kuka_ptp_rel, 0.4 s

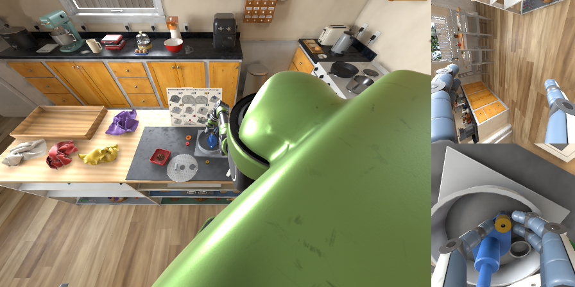R joints 48 33 51 36 -98 68, 491 -588 70, 0 -2 -100, -45 -90 2, 27, tips 0 -22 146, 12 22 147, -12 22 147. L joints 30 -18 140 0 -107 0, 408 407 267, 71 41 -57, -49 -28 -82, 126, tips 0 75 145, 12 -74 147, -12 -74 147. Torso joints 768. Base. Head -54 56. Camera 75 -60 922, 33 -45 -83, -81 -59 0

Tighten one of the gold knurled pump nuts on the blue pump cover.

R: PTP_REL {A1 -0.84, A2 3.49, A3 -6.20, A4 -5.24, A5 -3.74, A6 -12.17}
R: GRIP(27.5)
L: PTP_REL {A1 0.07, A2 -0.09, A3 0.11, A4 0.03, A5 0.01, A6 -0.06}
